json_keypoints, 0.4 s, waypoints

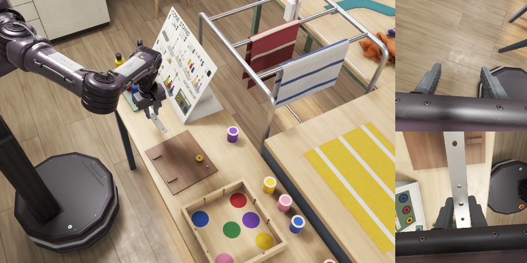R 375 -380 158, 0 0 -100, -98 19 0, 23. L 229 478 133, 42 0 -91, 0 -100 0, 64. Base. Camera -126 -1197 1327, 39 44 -81, 74 -67 0
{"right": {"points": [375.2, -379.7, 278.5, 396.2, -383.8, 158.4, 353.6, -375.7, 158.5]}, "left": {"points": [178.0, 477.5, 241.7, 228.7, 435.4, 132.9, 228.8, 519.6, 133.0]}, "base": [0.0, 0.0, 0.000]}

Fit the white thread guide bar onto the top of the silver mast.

{"right": {"points": [429.8, -265.3, 339.2, 446.3, -268.4, 219.1, 412.3, -261.9, 219.3]}, "left": {"points": [177.8, 477.9, 241.5, 228.5, 435.7, 132.7, 228.6, 519.9, 132.7]}}
